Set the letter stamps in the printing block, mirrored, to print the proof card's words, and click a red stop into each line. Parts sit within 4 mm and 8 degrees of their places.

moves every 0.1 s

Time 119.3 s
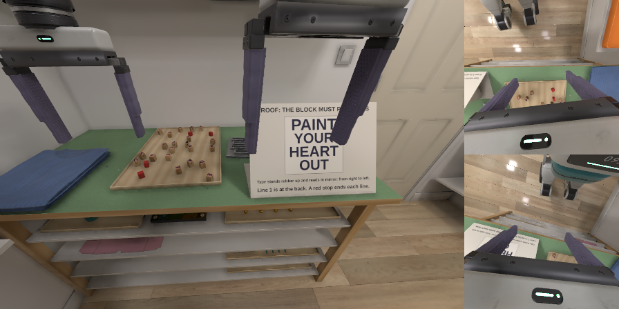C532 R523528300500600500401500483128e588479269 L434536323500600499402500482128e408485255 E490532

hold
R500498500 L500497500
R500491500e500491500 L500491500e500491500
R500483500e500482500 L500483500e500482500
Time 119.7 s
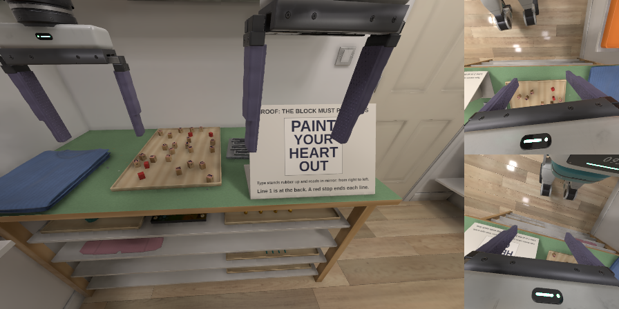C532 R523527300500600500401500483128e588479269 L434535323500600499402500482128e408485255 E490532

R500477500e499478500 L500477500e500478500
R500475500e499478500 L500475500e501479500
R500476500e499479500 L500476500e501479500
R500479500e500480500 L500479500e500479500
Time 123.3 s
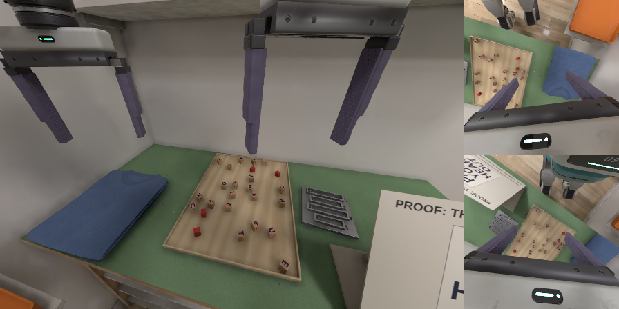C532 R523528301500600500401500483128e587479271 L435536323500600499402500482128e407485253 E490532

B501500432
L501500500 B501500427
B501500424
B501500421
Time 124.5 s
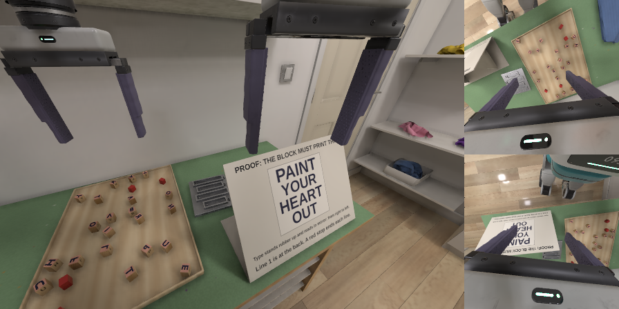C532 R523528300500600500401500483128e587479271 L435536323500600499402500482128e407485253 E490532

B500500439
B501500445
B501500453
B500500461
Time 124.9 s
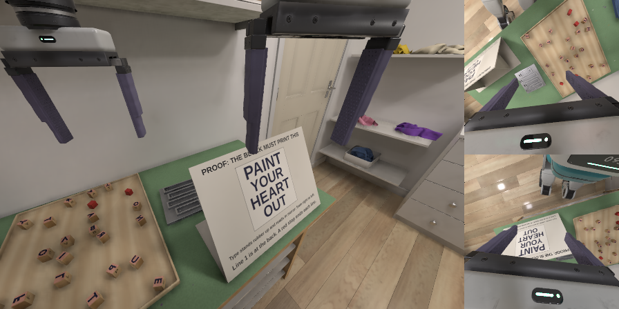C532 R523528300500600500401500483128e588479270 L435536323500600499402500482128e408485254 E490532

R499500500 L499500500 B500500469
B500500477
L499500500 B500500485
R499500500 L498500499
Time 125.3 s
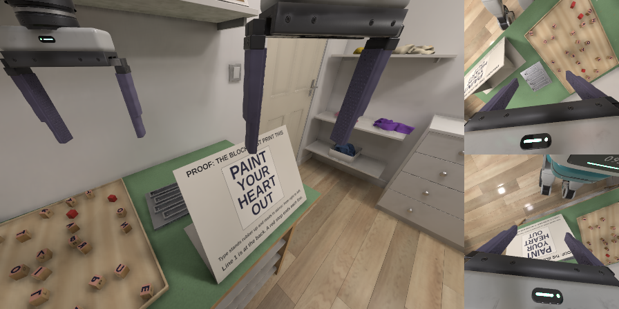C532 R523528301500600500401500483128e589479269 L435536323500600499402500482128e408485255 E490532

L499500499
hold
hold
hold
hold
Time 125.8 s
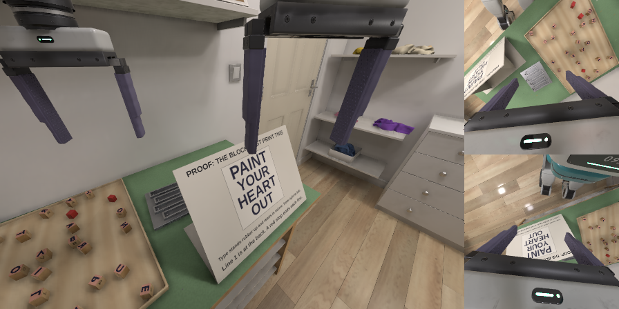C532 R523528300500600500401500483128e589479269 L434536323500600500402500482128e408485255 E490532

hold
E508502
E531507
E564515
E596522
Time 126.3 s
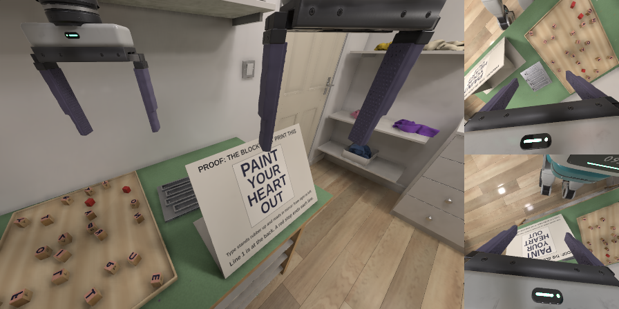C534 R531528298500600500400500494128e593479259 L445535330500600499400500493128e411485265 E496534

E617527
E622528
E609526
E581519
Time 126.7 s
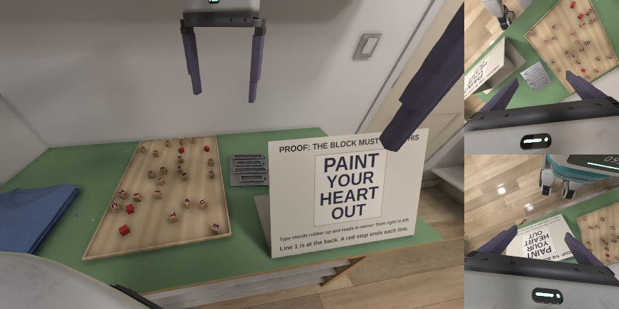C539 R558525278500600500407500537128e597477216 L495533344500600499407500537128e436482300 E521540

hold
hold
hold
hold
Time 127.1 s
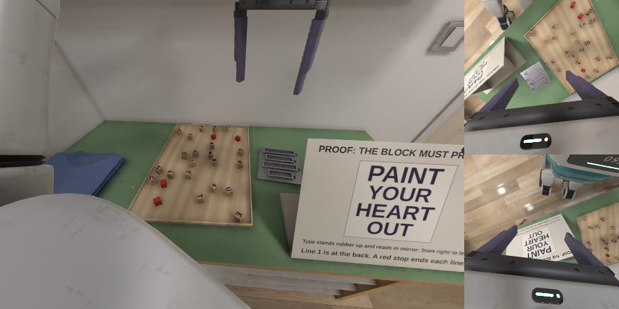C542 R567524264500600500417500556128e592475196 L520532342500600500417500556128e453481312 E534543

hold
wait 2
L495505500500495500460
L489510501500489500460
L479518502500479500460
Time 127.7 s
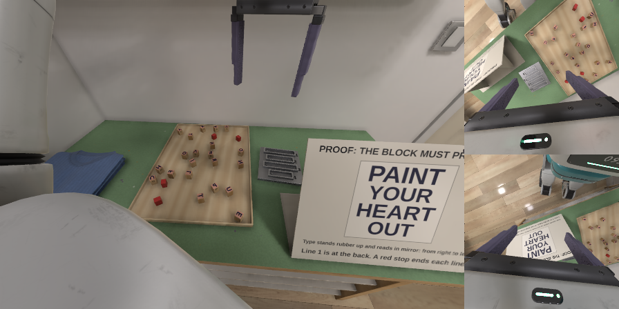C542 R567524264500600500418500557128e592475196 L517534343500600500413500549128e450481312 E534543

L470526503500471500500e464508508
L466529503500467499460e459517513
L467529503500466499460e460522514
L467528502500466500460e463524512
